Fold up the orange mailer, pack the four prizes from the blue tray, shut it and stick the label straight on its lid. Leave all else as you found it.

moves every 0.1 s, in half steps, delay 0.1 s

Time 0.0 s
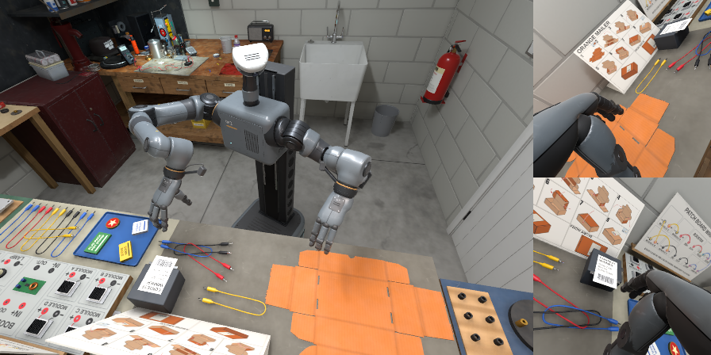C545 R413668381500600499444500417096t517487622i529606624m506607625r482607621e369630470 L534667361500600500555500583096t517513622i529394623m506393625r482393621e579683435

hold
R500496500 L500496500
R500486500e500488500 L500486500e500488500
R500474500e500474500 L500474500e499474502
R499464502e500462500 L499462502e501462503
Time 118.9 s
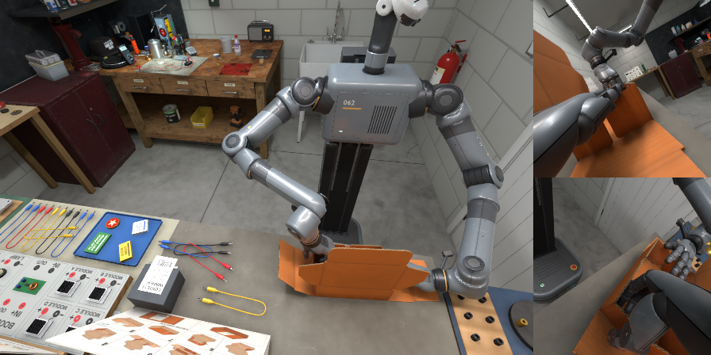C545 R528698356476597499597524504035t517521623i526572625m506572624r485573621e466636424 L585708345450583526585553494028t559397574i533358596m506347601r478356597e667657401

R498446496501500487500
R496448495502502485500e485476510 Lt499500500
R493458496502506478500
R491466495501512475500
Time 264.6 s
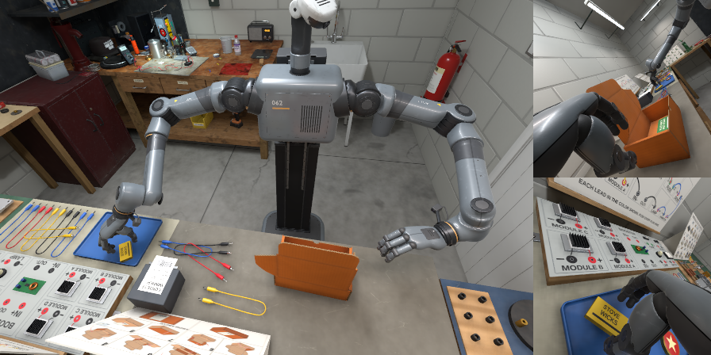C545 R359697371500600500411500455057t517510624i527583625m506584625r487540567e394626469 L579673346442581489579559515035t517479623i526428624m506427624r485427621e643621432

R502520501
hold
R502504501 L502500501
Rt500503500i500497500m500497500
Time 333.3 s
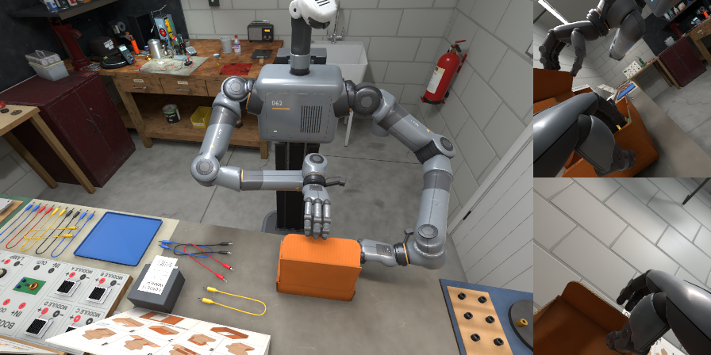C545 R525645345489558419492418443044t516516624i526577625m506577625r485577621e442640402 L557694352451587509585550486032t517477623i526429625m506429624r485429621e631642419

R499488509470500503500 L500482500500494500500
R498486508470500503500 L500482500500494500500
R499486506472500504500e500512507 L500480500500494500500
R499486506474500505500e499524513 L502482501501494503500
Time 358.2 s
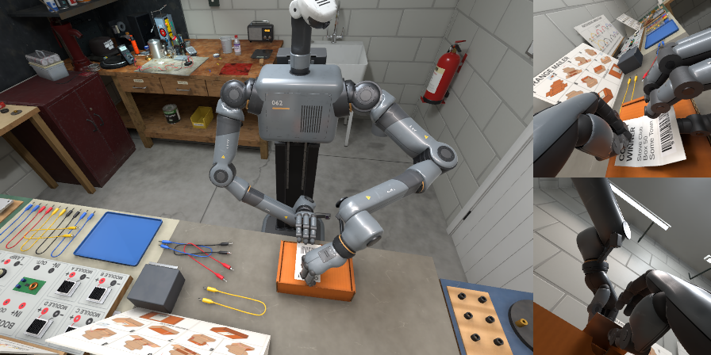C545 R522679357488514402494401487030t517520623i525567624m506567624r486567621e447668427 L522687336486599494593515534000t515454622i524449624m506449624r487449621e620636401

Rt501501500
Rt501502500
Rt501503500
R500500496t501503500
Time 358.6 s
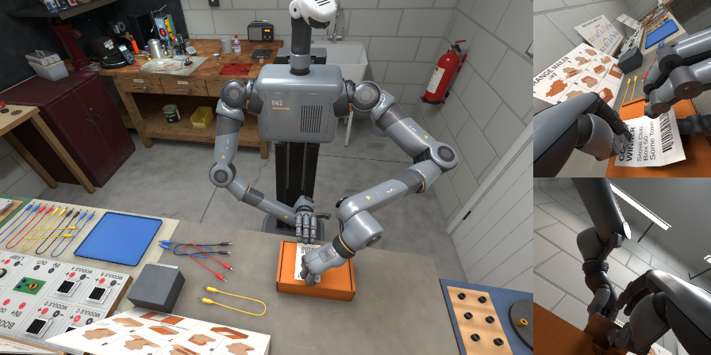C545 R522679357488514402494401487030t517521623i525567624m506568624r486568621e447668427 L522687336486599494593515534000t515454622i524449624m506449624r487449621e620636401

Rt501503501
Rt501503501
hold
Rt501502500
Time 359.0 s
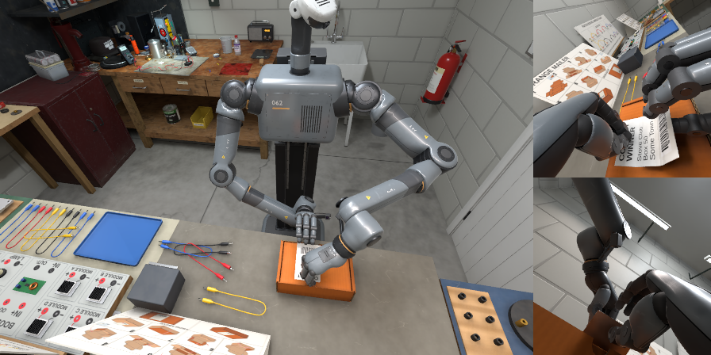C545 R522679357488514402494401487027t517524624i525567624m506568624r486568621e447668427 L522687336486599494593515534000t515454622i524449624m506449624r487449621e620636401

R502502508
R504502528
R503500546
R500498558503500499500t499501500
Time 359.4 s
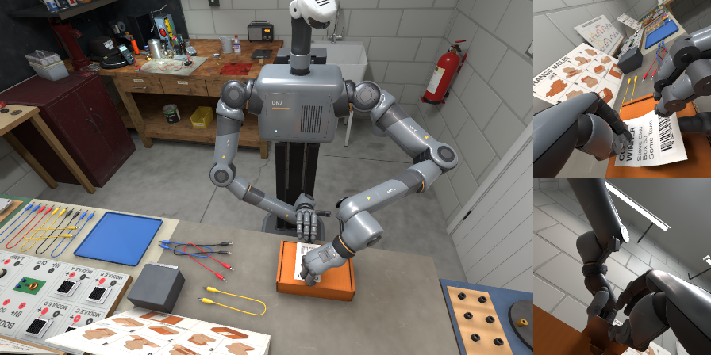C545 R523679362488514402494401487025t518525624i525567624m506568624r486568621e447669428 L522687336486599494593515534000t515454622i524448624m506449624r487449621e620636401

R491492558505500499500t499499500i500502501m500501501r500502500
R476486548510502499500
R465482539512502500500t500497500i500503500m500503500r500503500
R462480536511500497500
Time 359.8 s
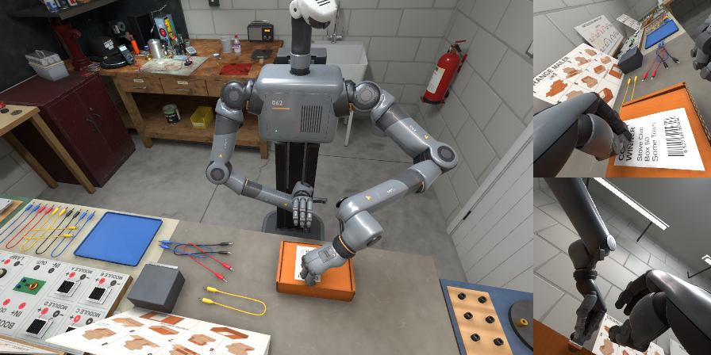C545 R520677373488519403493402481027t517525624i525569625m506569625r485569621e442670434 L522687336486599494593515534000t515454622i524448624m506449624r487449621e620636401

R453478532514500497500t500496500i500504500m500504500r500504500
R433472525518500497500t500496500i500505500m500504500r500504500
R419470521520500498500t500496500m500504500r500504500
R414468518521502496500t500494500i501506500m500506500r499506500
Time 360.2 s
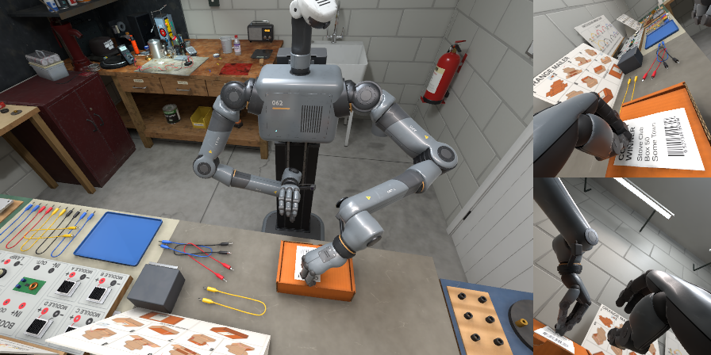C545 R508672381489532406491405469036t517521624i526573625m506573625r485574621e429667439 L522687336486599494593515534000t515454622i524448624m506449624r487449621e620636401

R433476514517502499500
R469488505
R494498499r500501500
hold
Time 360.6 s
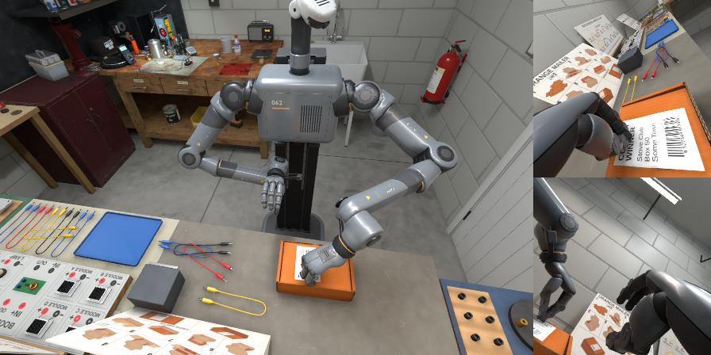C545 R497668383489541409491409460046t517516624i526578625m506578625r485579621e416659446 L522687336487599494593515534000t515454622i524449624m506449624r487449621e620636401

hold
L499494502t506473485i499518491m500508495r500499500e503488495
L500480504502502497500t504486494i499510496m500504498r500498500e506482494
L499476513503512495500t502507501i501495500m500493500r499492500
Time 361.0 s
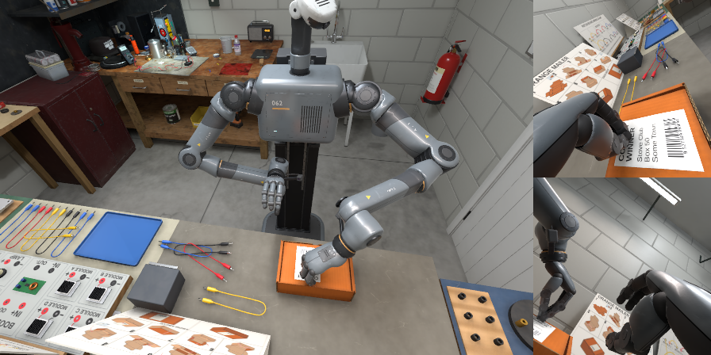C545 R497668383489540409491409460046t517515624i526578625m506578625r485579621e416660446 L522686337487599495593514534000t515454622i524448624m506449624r487448621e621635401

L498486522503522490500t502508502i500497500m500496501r500497500
L498494527503526488500t501512501i501492500m500491500r499493500
L498498527503526488500t500515501i501488500m500489500r499491500
L501508526502516492500t500513500i501488500m500488500
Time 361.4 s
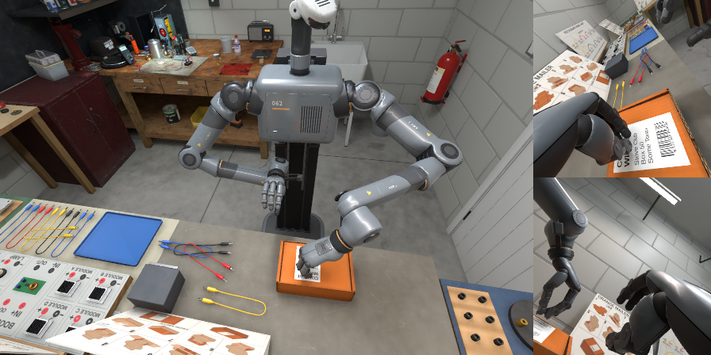C545 R497668383489540409490409461046t517515624i526578625m506578625r485579621e416660446 L521683341494600498598506519005t517464623i524442624m506442624r486442621e620632398

R500500500 L503518523502506497500r499492500
L503526514t500504500
L502524504m500499500
L500516500
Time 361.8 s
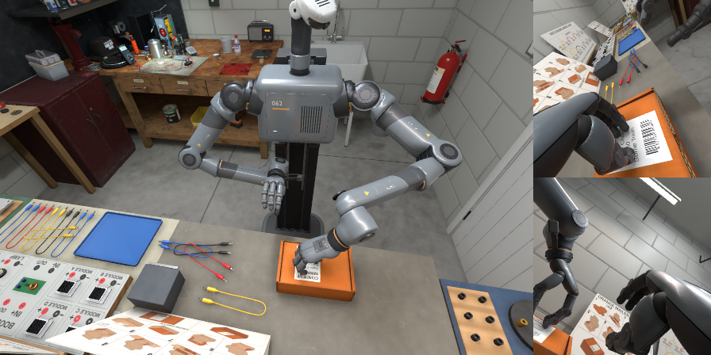C545 R497668383489540409491409461046t517515624i526578625m506578625r485579621e416660446 L522687345496600499599504514026t517474623i525432624m506432625r486432621e620632398

R498502499501500498500 L500510500
R499502497 L499496502
L502482508t500501501
L505480538
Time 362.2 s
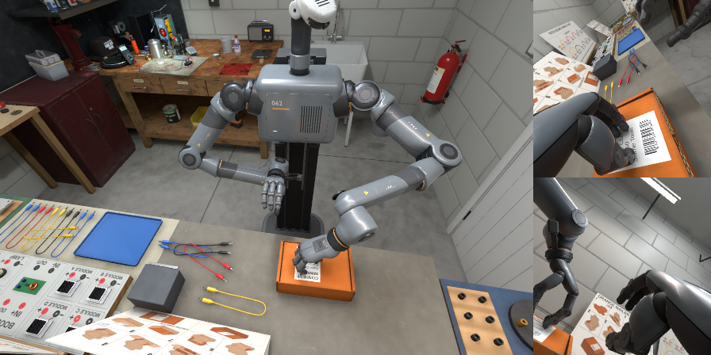C545 R497668383489541409490409460046t517515624i526578625m506578625r485579621e416660446 L522686346497600500599503514026t517474623i525432624m506432624r486432621e620632398

L509492566
L507506554
L503518523
L499524502
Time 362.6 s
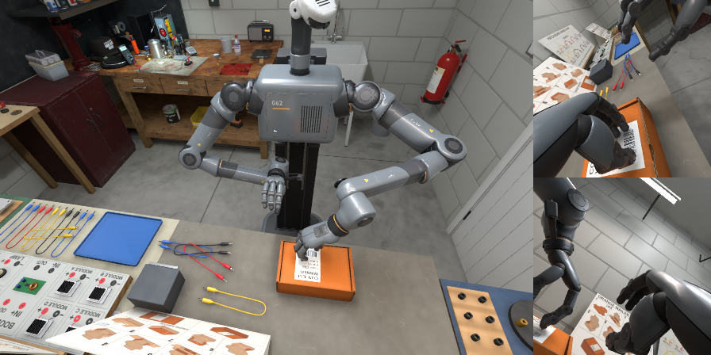C545 R497668384489541409490409460046t517515624i526578625m506578625r485579621e416660446 L523685356496600499599504514027t516475624i525432624m506432624r486432621e625631403

L499522497
L500516500
L502516501t499498499
hold
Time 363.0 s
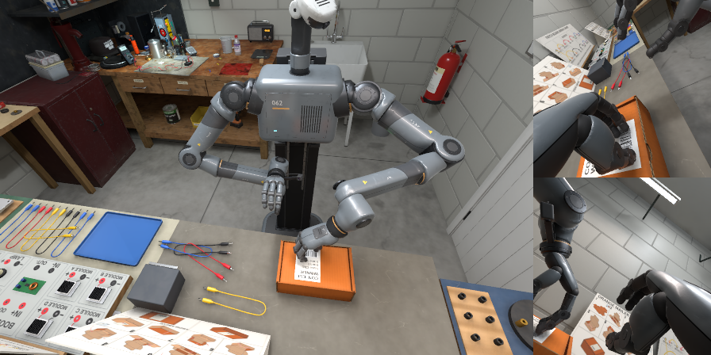C545 R497668384489541409490409460046t517515624i526578625m506578625r485579621e416660446 L523687356497600499599503514027t516476624i525432624m506432624r486432621e625632403

hold
L501488498
L503462499t500501500i500498500m500498500r500498500
L517448499499500506500
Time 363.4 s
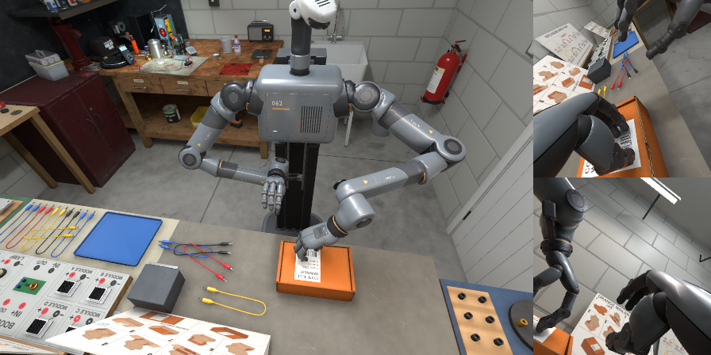C545 R497668383489541409490409460046t517515624i526578625m506578625r485579621e416660446 L524685356497600500599503514026t516474623i525432624m506432624r486432621e625631403

L537452501499500509500t500504500i500497500m500497500r500497500
L546458502499500509500e538454530
L551460500498500511500t500503500i500497500m500497500r500497500e537456536
L572472497497496512500t500503500i500497500m500497500r500497500e544450555
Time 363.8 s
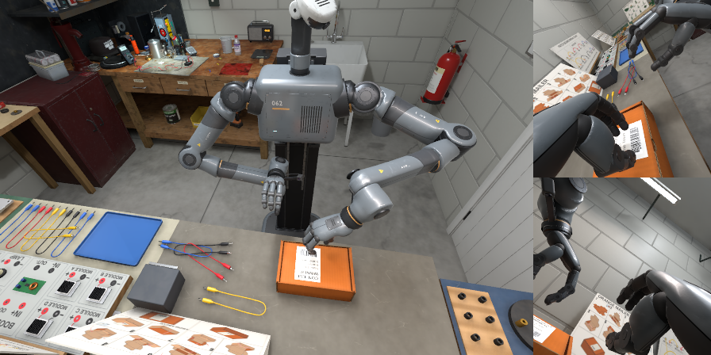C545 R497668383489541409490409460046t517515624i526578625m506578625r485579621e416660446 L531675356491600498599509514032t516478623i526429624m506429624r485429621e631624407

L593484497498490515500i500497500m500497500r500497500
L603488499497488517500t500504500i500496500m500496500r500496500
L605490500496490519500m500498500
L606492499496490519500t500505500i500496500m500496500r500496500
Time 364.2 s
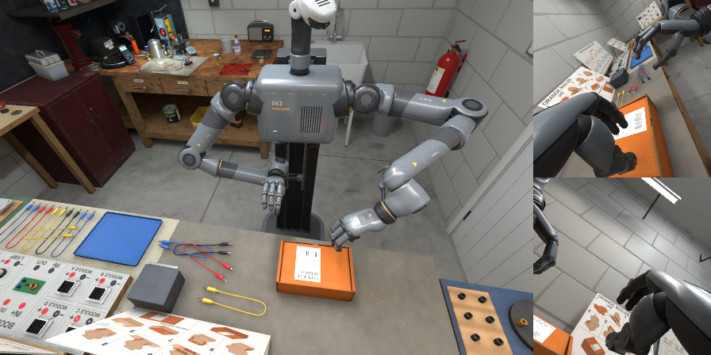C545 R497668383489541409490409460046t517515624i526578625m506578625r485579621e416660446 L551671355479598494596521520040t516481623i526425625m506424625r485424621e641611422

L605490496499488518500t500503500m500498500
L605490496499488518500t500505500i500495500m500495500r500496500
L600490497497490517500t500502500i500498500m500498500r500498500
L580492499496494514500t500505500i500495500m500495500r500495500e499474525
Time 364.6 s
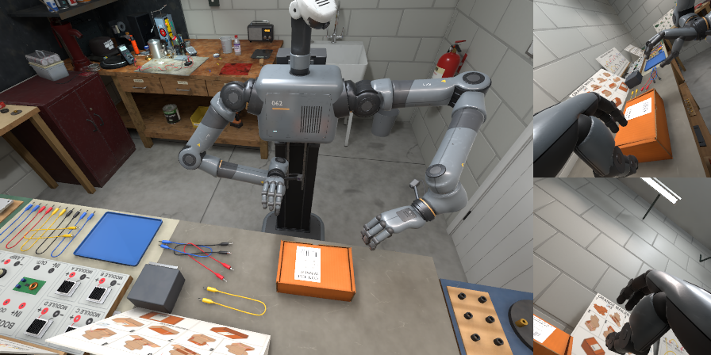C545 R497668383489541409490409460046t517515624i526578625m506578625r485579621e416660446 L573668354467594489590535527049t516486623i527420625m506420625r484420621e644597435

L559494498498496511500e506508525
L551496500499494509500e510526530
L549494499499494509500e511534532
L537496501e508530521
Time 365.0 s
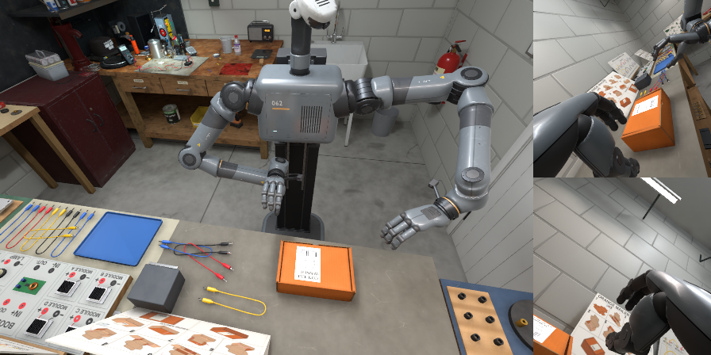C545 R497668383489541409490409460046t517515624i526578625m506578625r485579621e416660446 L586667354460591485585542530056t516489623i527417625m506417625r484416621e645596441

L516498500e503512507
L503500499500500500500
hold
L497500501
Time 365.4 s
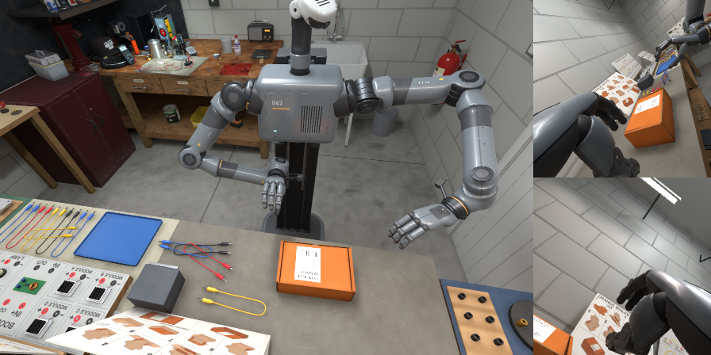C545 R497668383489541409490409460046t517515624i526578625m506578625r485579621e416660446 L589666354459590485584544531057t516490623i527417625m506417625r484416621e646599444

hold
hold
hold
hold
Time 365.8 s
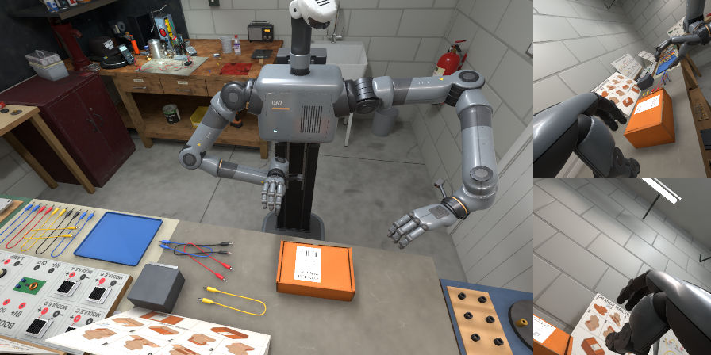C545 R497668383489541409490409460046t517515624i526578625m506578625r485579621e416660446 L589666354459590485584544531057t516490623i527417625m506417625r484416621e646599444

hold
L500500500
hold
hold
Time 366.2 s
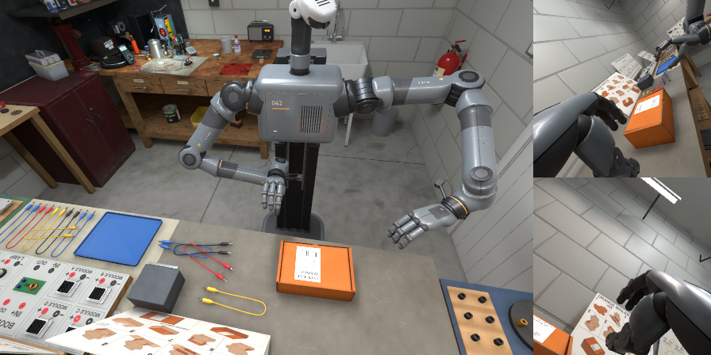C545 R497668383489541409490409460046t517515624i526578625m506578625r485579621e416660446 L589667354459590485584544531057t516490623i527417625m506417625r484416621e646599444

hold
hold
hold
hold
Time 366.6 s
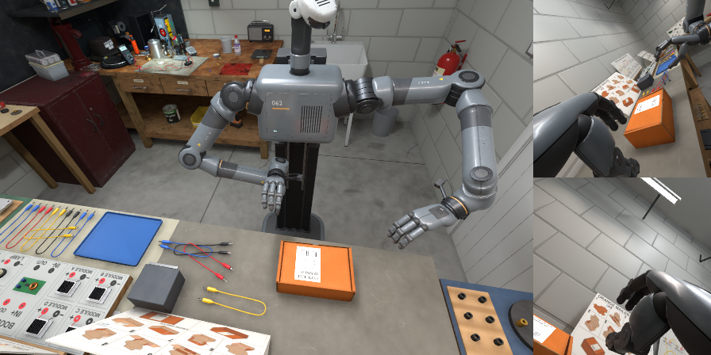C545 R497668383489541409490409460046t517515624i526578625m506578625r485579621e416660446 L589667354459590485584544531057t516490623i527417625m506417625r484416621e646599444

done
